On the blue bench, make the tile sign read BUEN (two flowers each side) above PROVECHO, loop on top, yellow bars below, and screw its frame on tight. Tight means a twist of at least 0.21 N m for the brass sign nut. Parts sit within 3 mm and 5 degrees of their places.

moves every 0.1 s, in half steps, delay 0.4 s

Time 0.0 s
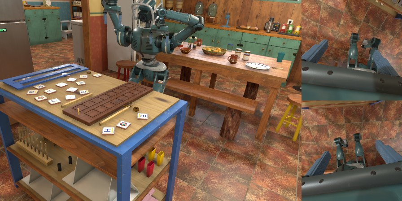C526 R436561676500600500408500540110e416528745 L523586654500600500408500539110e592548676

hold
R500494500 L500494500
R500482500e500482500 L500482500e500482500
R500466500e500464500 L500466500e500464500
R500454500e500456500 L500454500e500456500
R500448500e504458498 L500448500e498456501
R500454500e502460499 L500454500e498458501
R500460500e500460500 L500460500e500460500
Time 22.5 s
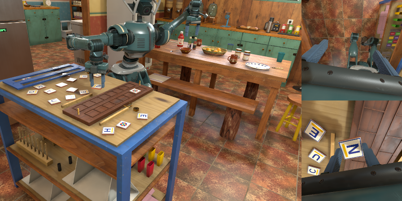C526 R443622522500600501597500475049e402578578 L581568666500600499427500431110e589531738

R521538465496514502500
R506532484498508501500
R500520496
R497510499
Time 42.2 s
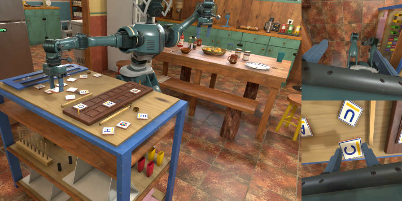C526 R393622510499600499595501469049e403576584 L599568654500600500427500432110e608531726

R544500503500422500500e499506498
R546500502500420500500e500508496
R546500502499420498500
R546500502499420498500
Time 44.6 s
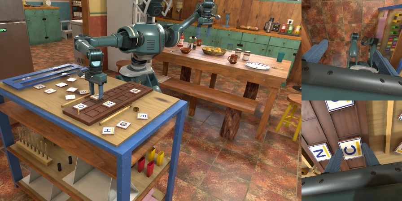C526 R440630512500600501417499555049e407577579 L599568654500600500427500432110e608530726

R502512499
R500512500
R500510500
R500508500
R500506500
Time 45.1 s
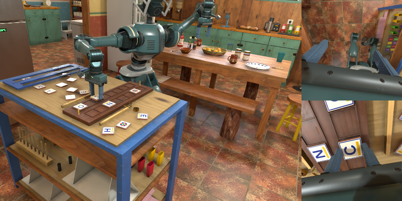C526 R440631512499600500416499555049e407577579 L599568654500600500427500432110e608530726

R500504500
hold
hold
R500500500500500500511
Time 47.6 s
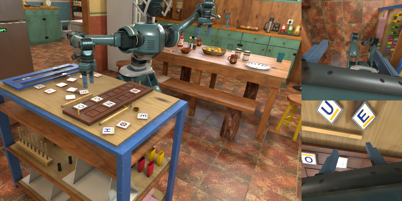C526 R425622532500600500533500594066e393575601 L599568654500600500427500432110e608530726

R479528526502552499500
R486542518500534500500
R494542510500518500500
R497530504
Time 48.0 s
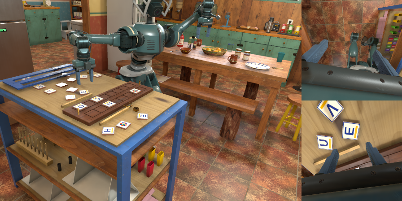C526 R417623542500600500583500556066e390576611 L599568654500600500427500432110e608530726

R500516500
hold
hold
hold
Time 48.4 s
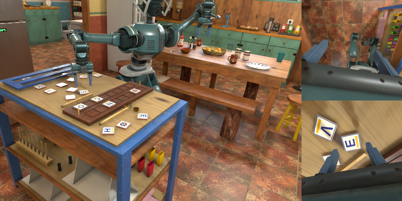C526 R415631544500600500591500541066e389575614 L599568654500600500427500432110e608530726

R500510500e500506500
R500520500e500506500
R499526498499500503500e499506498
R501528497
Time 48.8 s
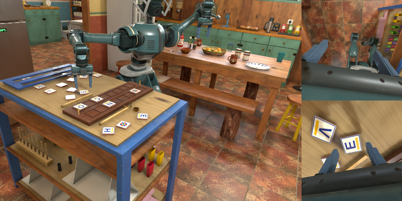C526 R415632544500600500591500541066e389575614 L599568654500600500427500432110e608530726

R502522499
R500514500500500500474
hold
hold
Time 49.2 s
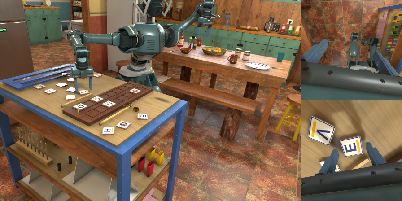C526 R415638544499600500591501541066e389577614 L599568654500600500427500432110e608530726

hold
hold
hold
R498498501
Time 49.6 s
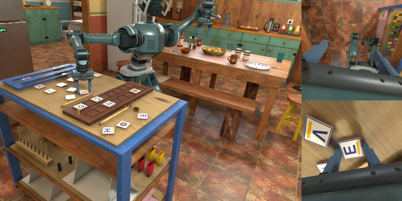C526 R415639544499600500591501541050e389577613 L599568654500600500427500432110e608530726

R498490501
R500478500
R505454497500492500500
R511434495500482500500
R522436490500464500500e505500482
R530446483500446500500e508506470
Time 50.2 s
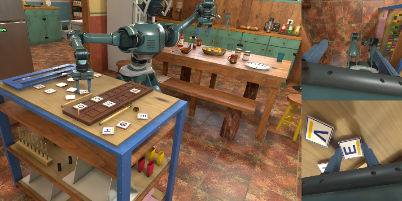C526 R415637544499600500591501541049e389576614 L599568654500600500427500432110e608530726

R538468477500432500500e512502461
R541488474500424500500e512498461
R542498473500422500500e514502460
R542500473500422500500e516502459
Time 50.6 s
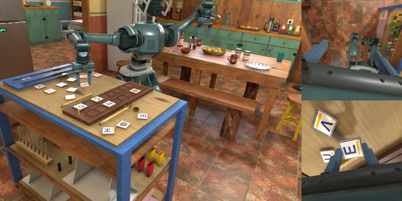C526 R418625542499600499581501559049e390576610 L599568654500600500427500432110e608530726

R542500476500422500500e517502461
R542500476500422500500e518502460
R543500475500420500500e520502459
R543500475500420500500e521502461
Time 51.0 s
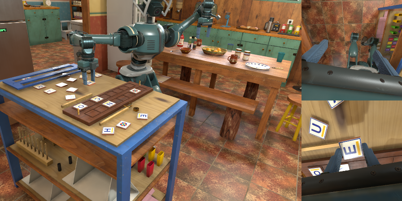C526 R427622536500600500535500594049e393576601 L599568654500600500427500432110e608530726

R542500476500420500500
R542500476500422500500
R537502475498428501500
R532510480498438501500
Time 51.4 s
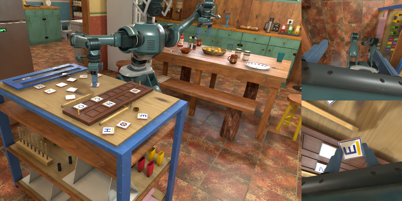C526 R438622530500600500468500595049e398576592 L599568654500600500427500432110e608530726

R523524487500458500500
R514536491500476500500
R505532497
R502520499
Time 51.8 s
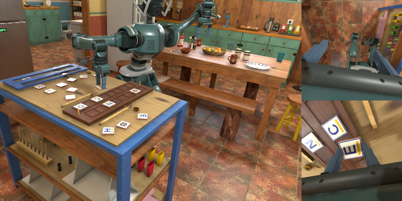C526 R445623525499600500427499568049e402576585 L599568654500600500427500432110e608530726

R500510500500500500500
hold
hold
hold
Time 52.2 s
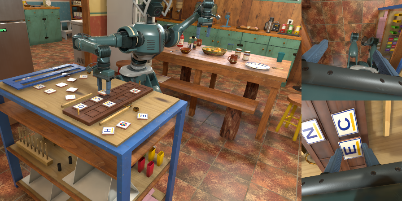C526 R448629524499600500417499556049e403576583 L599568654500600500427500432110e608530726

R500506500499498498500
R500512500
R501512502
R503510501
R502510499
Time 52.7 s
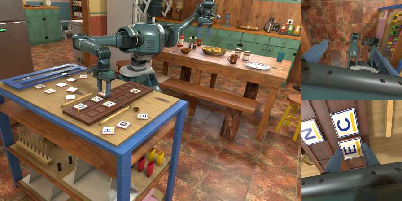C526 R448630524499600500417499555049e403576583 L599568654500600500427500432110e608530726

R500508500
R500506500
R500504500
hold
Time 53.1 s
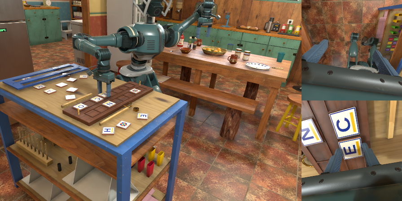C526 R448633524500600500416500555049e403576583 L599568654500600500427500432110e608530726

R500502500
hold
hold
R500502500500500500511
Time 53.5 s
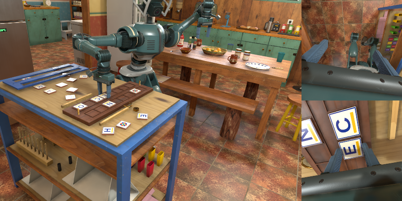C526 R448634524500600500416500555049e403576583 L599568654500600500427500432110e608530726

hold
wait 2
R498496501
R500486500
R498468501500504500500
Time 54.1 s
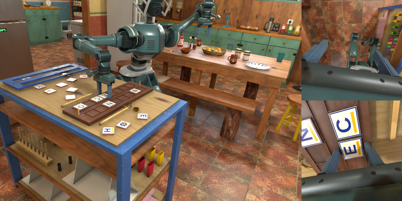C526 R448634524500600500416500555060e403576583 L599568654500600500427500432110e608530726

R493448503500510500500
R482446509500526500506
R469464515502548499500e485502519
R459482520502564499500e477506531
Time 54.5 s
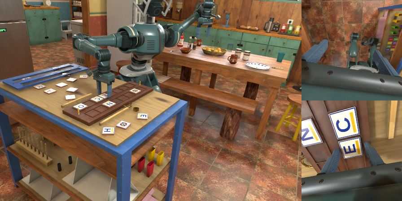C526 R448631524500600500417500556060e403576584 L599568654500600500427500432110e608530726

R451494523500574500500
R448500525500580500500
R448500525502580499500
R448500525502582499500e478500542
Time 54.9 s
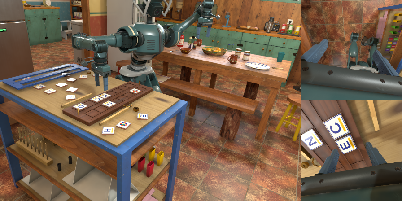C526 R442622527500600500439500580066e400577588 L599568654500600500427500432110e608530726

R448500525500582500500e482502540
R448500525500580500500e482500542
R448500525501582502500e484498541
R448500525500582500500e486498540
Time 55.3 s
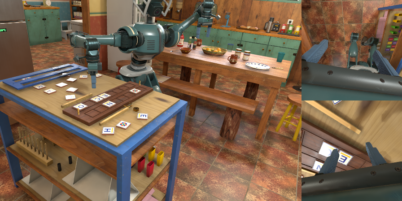C526 R430622533501600500497500600066e395576598 L599568654500600500427500432110e608530726

R448500525502582499500e487496542
R448500525502580499500e490496538
R448500525500582500500e491500536
R448500525500582500500e492500535
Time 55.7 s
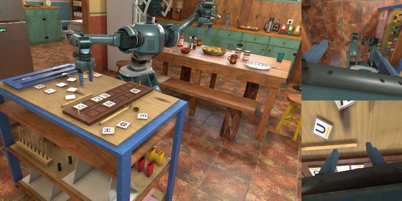C526 R419622539500600500556500583066e391576608 L599568654500600500427500432110e608530726

R448502525500580500500e493498537
R450506524503576501500e495500531
R455512522503570501500e496500529
R466528516500554500500
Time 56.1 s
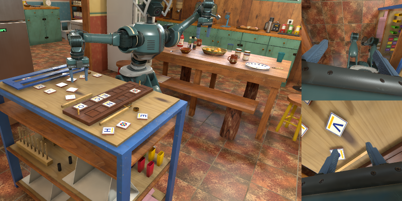C526 R407622544501600500594499534066e389575616 L599568654500600500427500432110e608530726

R478544510500534500500
R489542505500518500500
R496528502
R500516500
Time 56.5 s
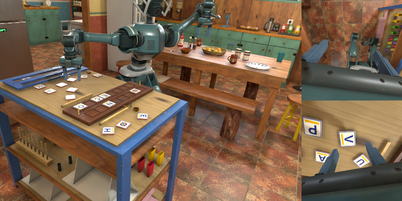C526 R398626549500600500599500483066e388576623 L599568654500600500427500432110e608531726

hold
hold
hold
R502508499
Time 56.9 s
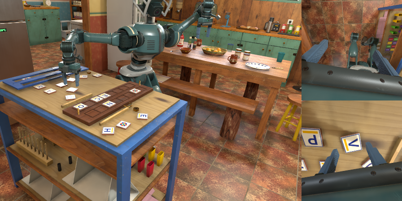C526 R396632550500600500597500475066e388576624 L599568654500600500427500432110e608530726

R502518499501500502500
R500526500e499510498
R501530502501500502500
R500522500
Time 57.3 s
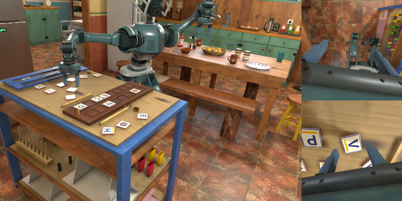C526 R396633550500600500597500475066e388576624 L599568654500600500427500432110e608530726

R500512500498500501474
hold
R500502500500500500500
hold
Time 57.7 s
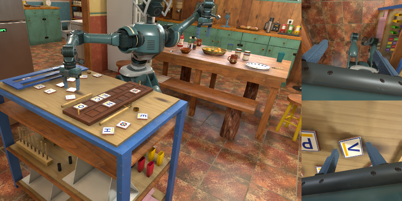C526 R396639550499600501597501475066e388578623 L599568654500600500427500432110e608530726

hold
hold
R500498500
R500490500
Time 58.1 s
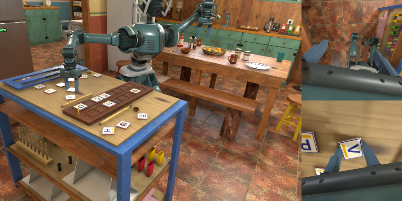C526 R396639550499600500597501475049e388578624 L599568654500600500427500432110e608530726

R502478499
R513454498500502500500
R530434494500506500500e502490486
R562434486502510499500e504492471
R592446478502514499500e507494454
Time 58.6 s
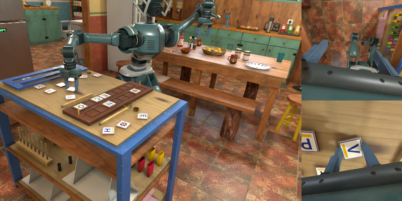C526 R397636550499600500597501475049e388577624 L599568654500600500427500432110e608530726

R616468473500518500500e513498434
R629488469500520500500e518502422
R633498467502520499500
R632502470501520497500
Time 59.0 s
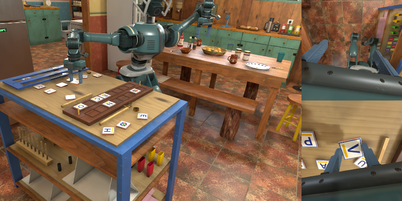C526 R409624547499600500595501468049e388575618 L599568654500600500427500432110e608531726

R622504472499520498500
R602508477499518498500
R572524483499512498500
R542536491500506500500
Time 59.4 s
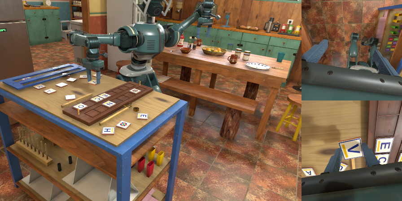C526 R438622539499600501589501454049e394575598 L599568654500600500427500432110e608530726

R518532496
R504520498
hold
R498502501
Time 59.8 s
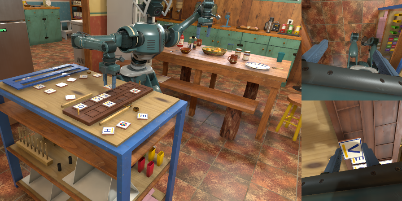C526 R455627536499600500584501446049e401575586 L599568654500600500427500432110e608530726

hold
hold
R499506498
R499512498500502500500
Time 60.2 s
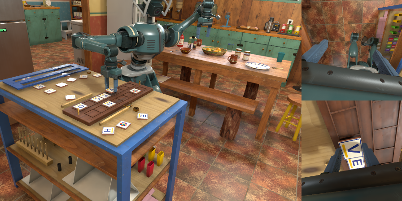C526 R455630535499600500584501446049e401575586 L599568654500600500427500432110e608530726

R500514500
R500512500
R502510499
R502508499
R500506500
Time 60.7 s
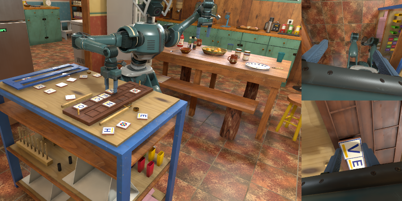C526 R455632535499600500584501445049e401575586 L599568654500600500427500432110e608530726

R500504500
hold
hold
R500502500500500500511
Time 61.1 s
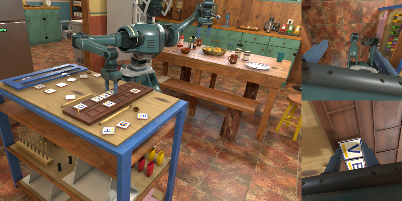C526 R456634535499600500584501445049e402575586 L599568654500600500427500432110e608530726

hold
hold
hold
R500494500
R500486500
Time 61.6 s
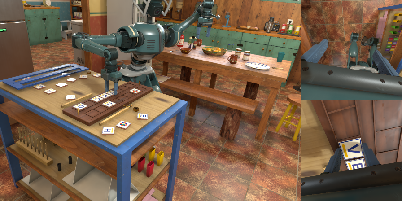C526 R456634535499600500584501445057e402575586 L599568654500600500427500432110e608530726

R500470500
R498450501e498506501
R498448501e503508496
R500462500
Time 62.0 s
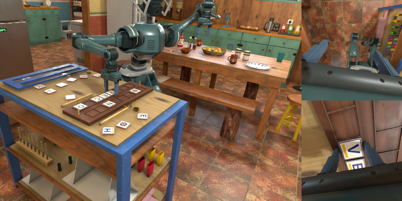C526 R456633535499600500584501445060e402575586 L599568654500600500427500432110e608530726

R500480500
hold
hold
hold
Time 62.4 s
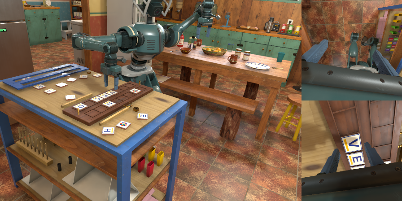C526 R455623535499600500583501445060e402576586 L599568654500600500427500432110e608530726

B499500497
B497500487
B494500473
B491500459
B489500447
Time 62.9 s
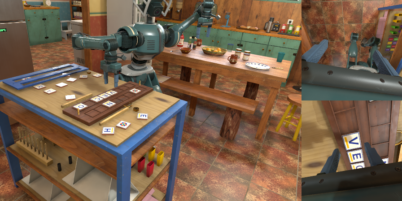C526 R455622535499600500583501445060e401576586 L599568654500600500427500432110e608530726

B487500438
B485500432
B484500429
R500498500 B485500428
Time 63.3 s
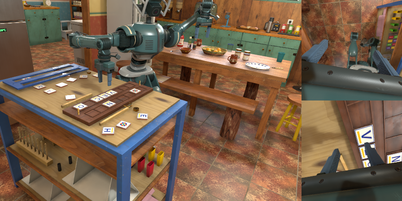C526 R440622542499600500578501437060e389576601 L594568647500600500421500439110e610530715

B486500432
B487500437
B488500445
B490500456
